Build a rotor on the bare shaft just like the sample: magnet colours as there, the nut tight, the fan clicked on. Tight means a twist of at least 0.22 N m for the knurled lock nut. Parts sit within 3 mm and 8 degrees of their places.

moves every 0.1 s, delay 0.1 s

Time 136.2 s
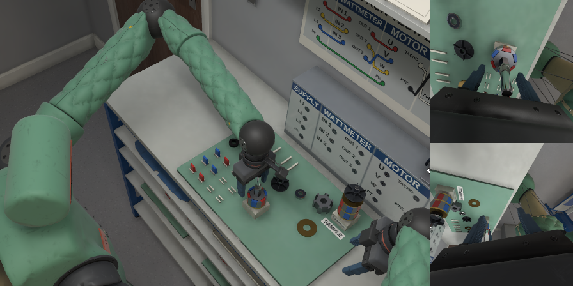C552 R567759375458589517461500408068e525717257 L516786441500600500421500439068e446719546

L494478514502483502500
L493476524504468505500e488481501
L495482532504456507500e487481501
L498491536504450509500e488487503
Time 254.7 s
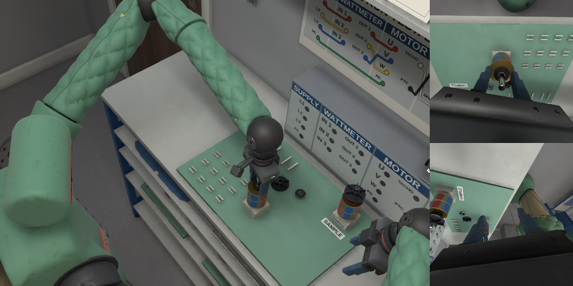C552 R567759375458589517462500408068e525717257 L520777436500600500441500581042e443692533

L499499500501447500500
L499498501500447500500
L499498500500446500500e497476481
L498498500500447500500
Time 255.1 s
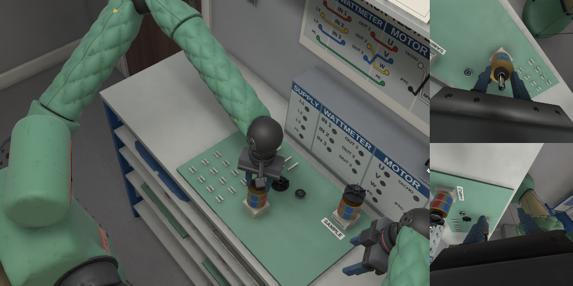C552 R567760375458589517461500408068e525717257 L520777436499600500401499517042e441682527

L499498500500446499500
L499498501500456499500
L498499501500475500500
L498499501500492500500
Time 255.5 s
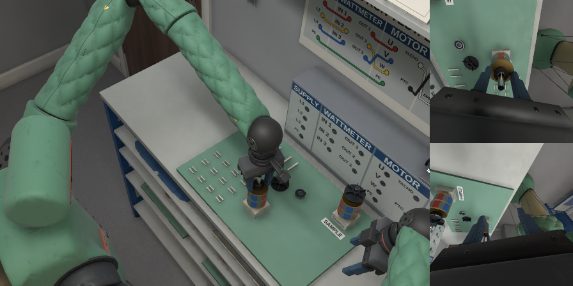C552 R567759375458589517461500408068e525717257 L520777436500600500409500458042e438672520

L499499501500499500500
hold
L498498500500500500460
L498498499500500500460
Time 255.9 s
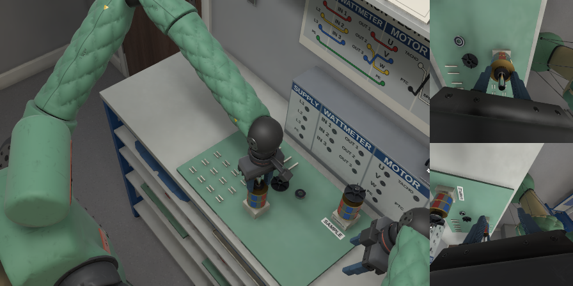C552 R567759375458589517462500408068e525717257 L520777437500600500410500456039e437672520

L498498500500500500461
L499499500
L498499500500509500500
L498499500500531500500
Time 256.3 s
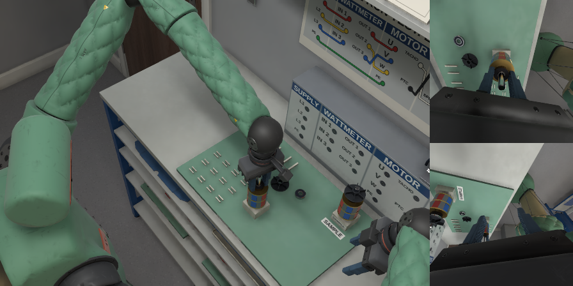C552 R567759375458589517461500408068e525717257 L520777436500600500409500458030e438672519

L498499500500549500500
L499499500499556500500e515534520
L498499500499558500500
L498499499499558500500
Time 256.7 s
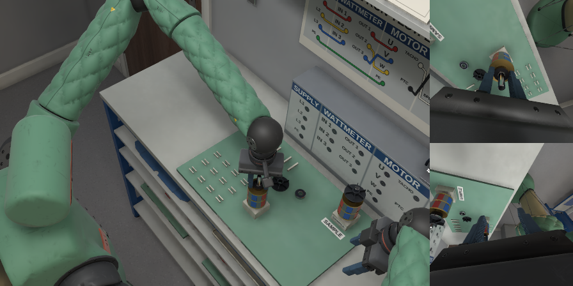C552 R567759375458589517461500408068e525717257 L520777437500600500406500534030e441684528

L498499500500559500500
L498499500500558501500e514532513
L498499500500557501500
L498499499500558501500
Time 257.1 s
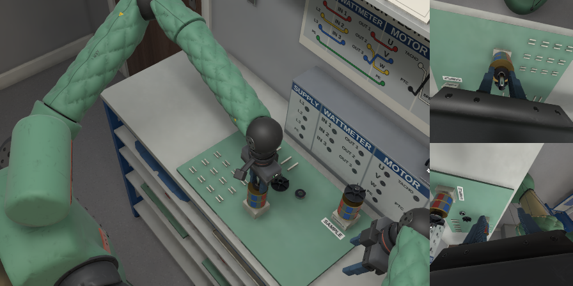C552 R567759375458589517461500408068e525717257 L520777436500600501462499593030e445696535

L498499500499559500500e512531508
L498499500499557501500
L498499500499557501500
L498499500499558500500e511529506
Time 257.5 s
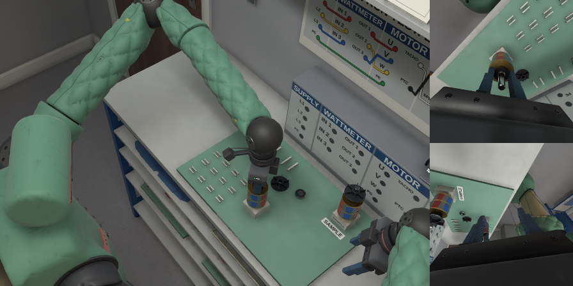C552 R567759375458589517461500408068e525717257 L520777436500600501535499594030e447704538

L498499500499552500500
L498499500499540500500
L498499500499530501500
L498499500500525501500
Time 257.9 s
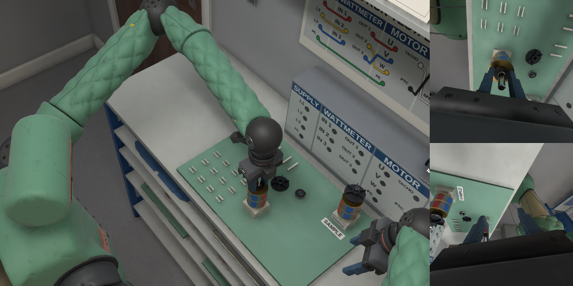C552 R567759375458589517461500408068e525717257 L520777436500600501586499551030e449713541

L498499500500524501500
L498499500500524500500e506511499
L498499500499524500500
L498499500499523501500
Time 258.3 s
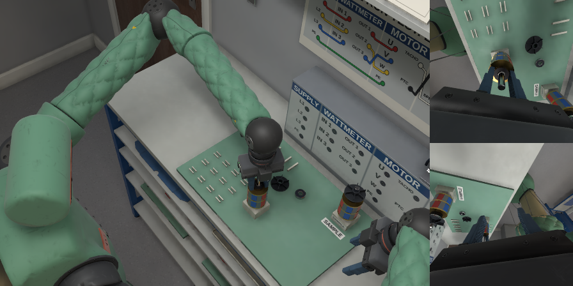C552 R567759375458589517461500408068e525717257 L520777436500600501598499519030e450717542

L498499500500524501500
L498499500500524501500
L498499500500524501500e506510499
L498499500500523501500
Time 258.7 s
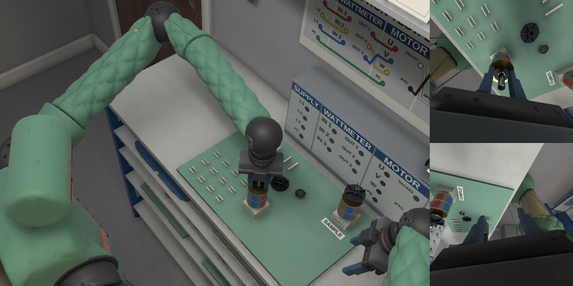C552 R567759375458589517461500408068e525717257 L520777436500600501599500484030e451721542

L498499500500524501500
L498499500500524500500
L498499500500524500500
L498499500500524501500
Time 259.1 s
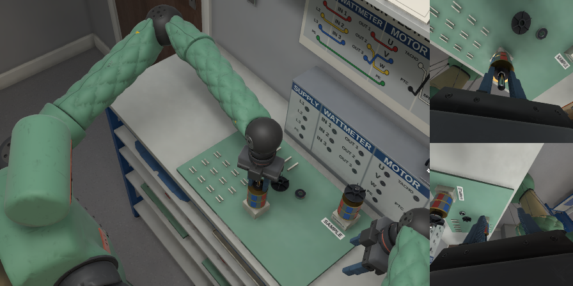C552 R567759375458589517461500408068e525717257 L520777436500600501585500448030e452724543

L498499500500524501500e505510499
L498499500499524500500
L498499500500522500500
L498499501500500500500
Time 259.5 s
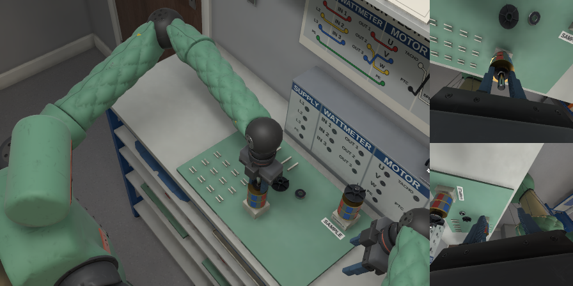C552 R567759375458589517461500408068e525717257 L520777436500600500564500423030e453727543

hold
L499499500
hold
hold
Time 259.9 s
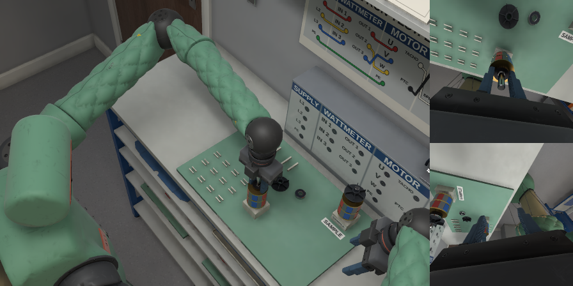C552 R567759375458589517461500408068e525717257 L520777436500600500569500428030e453727543

hold
L498499501500504500500
L498499501500507500500
L499499500500509500500
L499499500500510500500
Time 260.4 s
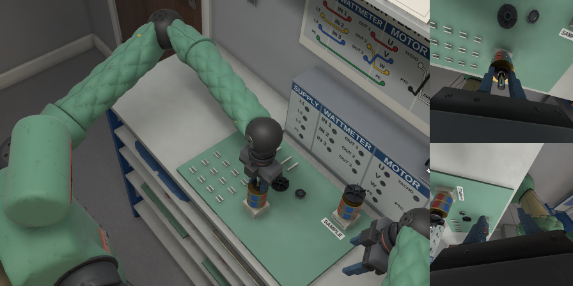C552 R567759375458589517461500408068e525717257 L520777436500600500564500424030e453728543

L499499500500510500500
L498499500500510500500
L498499500500498500500
hold
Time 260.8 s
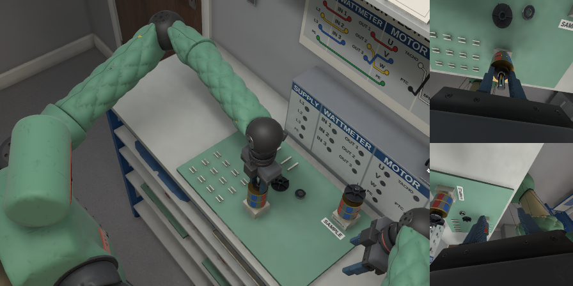C552 R567759375458589517461500408068e525717257 L520777436500600500556500417030e453729543

hold
hold
hold
L499499500500500500514
hold
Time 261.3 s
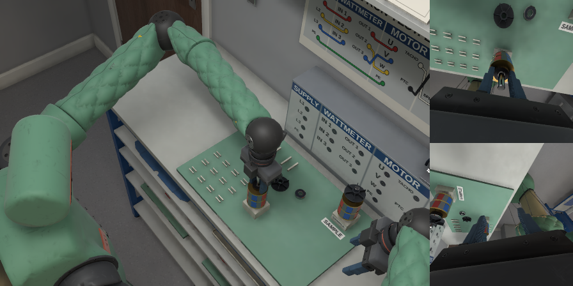C552 R567759375458589517461500408068e525717257 L520777436500600500560500420030e453729543

hold
hold
L498496501
L499489501
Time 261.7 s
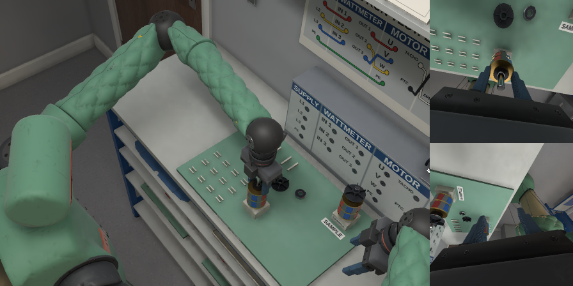C552 R567759375458589517461500408068e525717257 L520777436499600500559501420044e453729543

L502483501500497500500
L511485504500491500500
L522493508500484499500
L536505513500472499500e510501491
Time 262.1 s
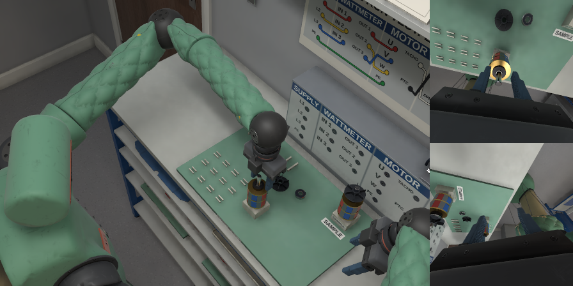C552 R567759375458589517462500408068e525717257 L523773437499600500566501425044e453726542

L545516516500460500500e514503488
L548526517500452500500e517509487
L546534516500448499500e518513487
L539540515500451499500e517516488
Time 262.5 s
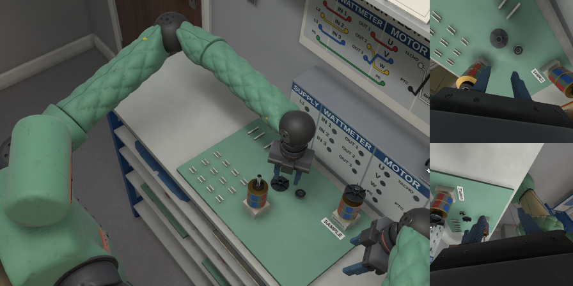C552 R567759375458589517461500408068e525717257 L542781443499600500597501474044e457727538

L530542512500458499500
L517538506500471499500
L507528502500483499500
L501515501
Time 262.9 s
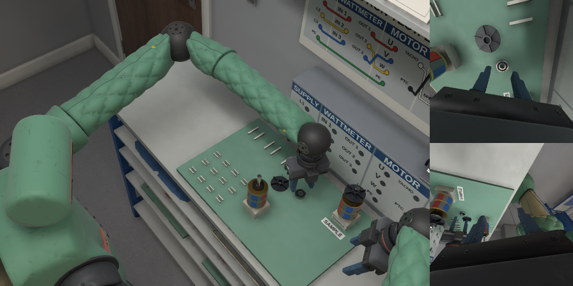C552 R567759375458589517461500408068e525717257 L553799447499600500596501528044e463734535

hold
L498499500500500499500
hold
hold
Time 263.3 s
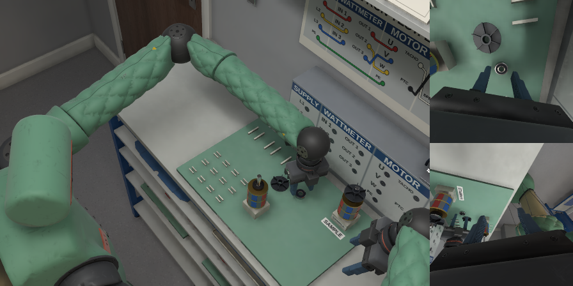C552 R567759375458589517461500408068e525717257 L553800447500600500595500530044e463734535

L499506500
L499512500
L498513500
L498508501
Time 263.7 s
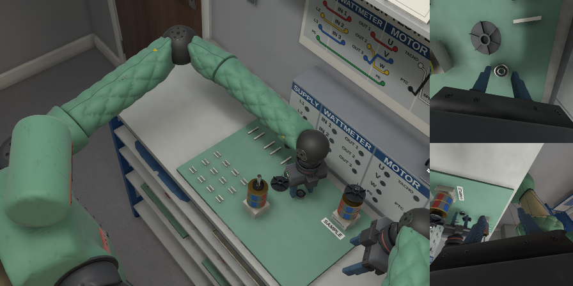C552 R567759375458589517461500408068e525717257 L554804447500600500596500530044e463736536

L498505501
L499503500
hold
hold
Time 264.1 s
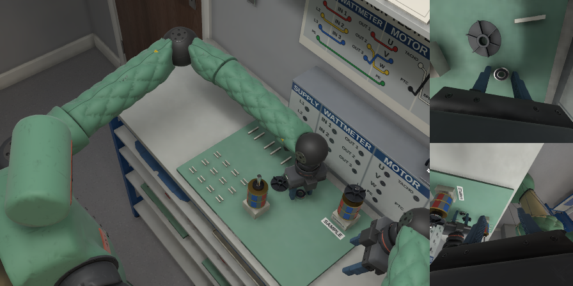C552 R567759375458589517461500408068e525717257 L553806447500600500596500530044e463738536

hold
L498498500500500499460
L498498500500500499460
L499498501500500500460
L499499501500500500464
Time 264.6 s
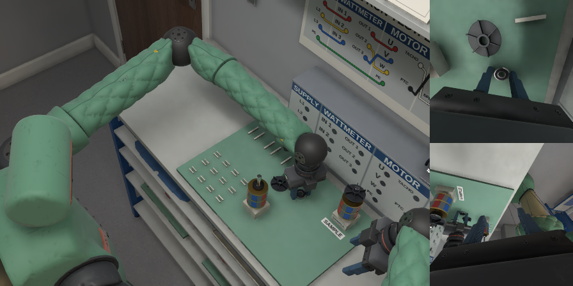C552 R567759375458589517461500408068e525717257 L553806447501600500596500530031e463738536

hold
hold
L498493500
L497481500
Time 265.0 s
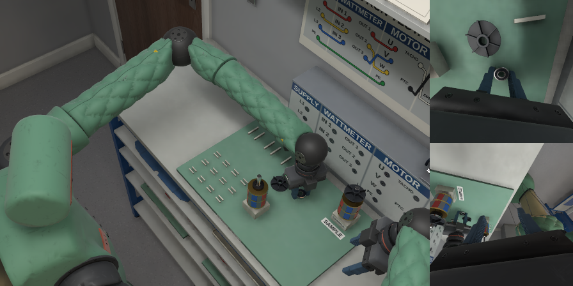C552 R567759375458589517461500408068e525717257 L553806447501600500596500530031e463737536

L491465499500499500500
L481450497
L471442495500498500500e488470503
L465438495500497500500
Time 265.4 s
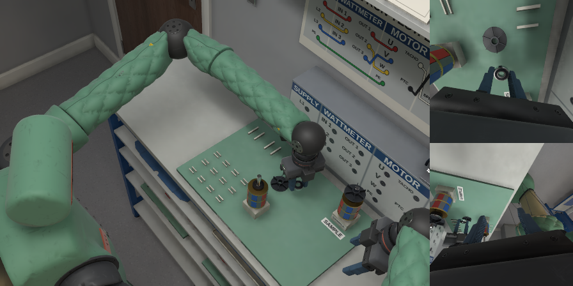C552 R567759375458589517461500408068e525717257 L549791446501600500595499531031e460731537

L460439494500497501500
L457441493500497501500
L456449491500498501500
L454455489500498501500e483475503
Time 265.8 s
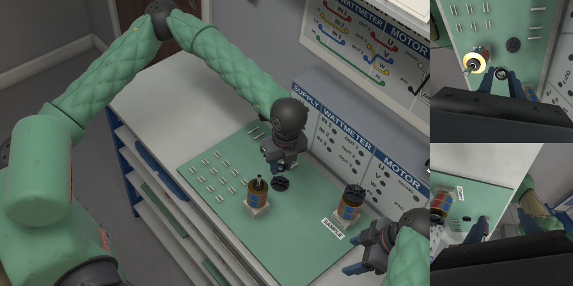C552 R567759375458589517461500408068e525717257 L532766444501600500594499535031e452717540

L462471489
L475488489
L488502492
L496505497
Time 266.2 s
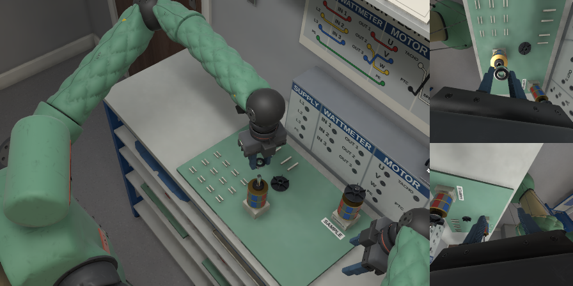C552 R567759375458589517461500408068e525717257 L519758439500600500593500536031e446709542

L498503500
hold
L498500500
L498500500
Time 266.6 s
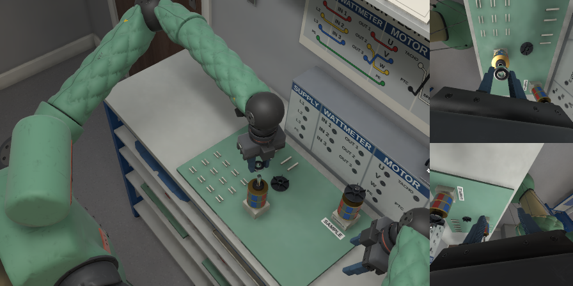C552 R567759375458589517462500408068e525717257 L519759439500600500593500536031e446710542

hold
hold
hold
L500502497
L501505494
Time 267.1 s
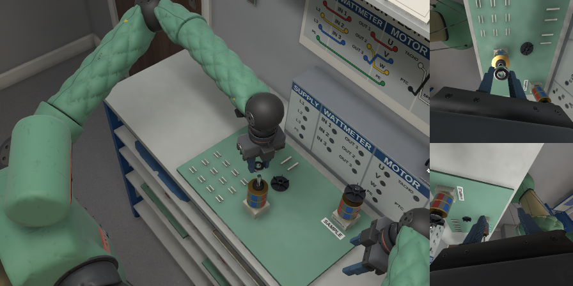C552 R567759375458589517461500408068e525717257 L519759439500600500593500536031e446710542

L502508494501499500500
L501509496
L499507498500500500500
L498504500
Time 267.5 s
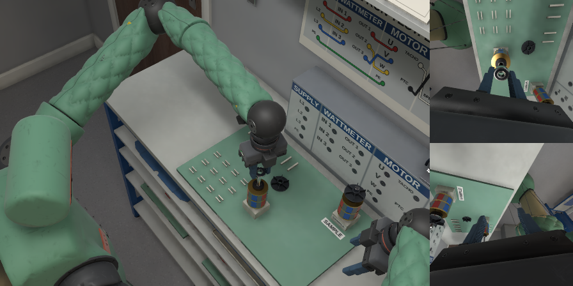C552 R567759375458589517461500408068e525717257 L520763437500600501593500537031e448711540

L498503500
L498503500
L499502500
hold
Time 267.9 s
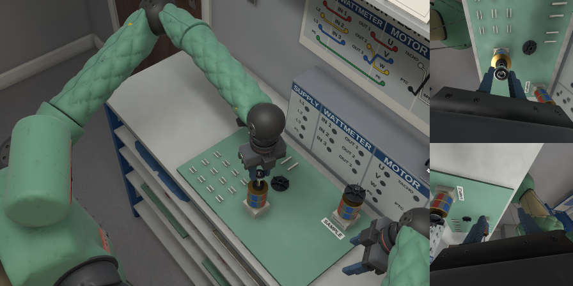C552 R567759375458589517462500408068e525717257 L520765437500600500593500537031e449712541

hold
hold
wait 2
L498504500
L498510500
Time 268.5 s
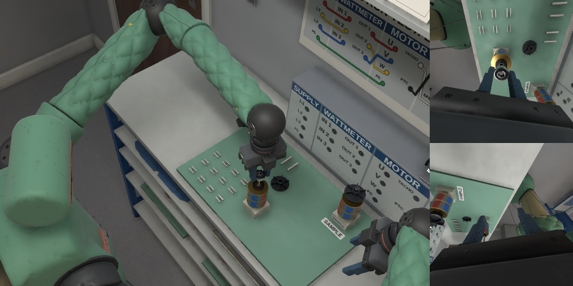C552 R567759375458589517461500408068e525717257 L520766437500600500593500537031e449712541

L498513500
L499513500
L499511500
L499509501e504506499
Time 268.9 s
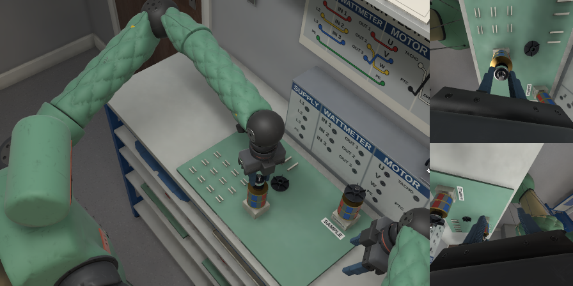C552 R567759375458589517461500408068e525717257 L520772436499600501593500537031e450715541

L498505501
L498503500
hold
hold
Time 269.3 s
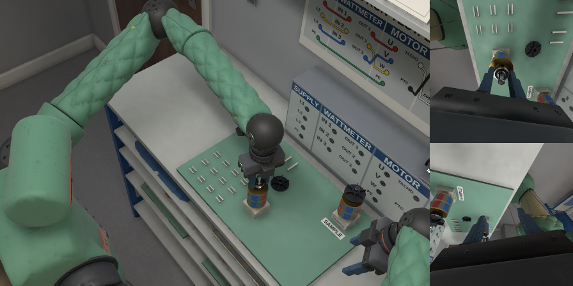C552 R567759375458589517461500408068e525717257 L520774436500600500593500537031e450716541

hold
L499499501500500500537
hold
hold
L498499500
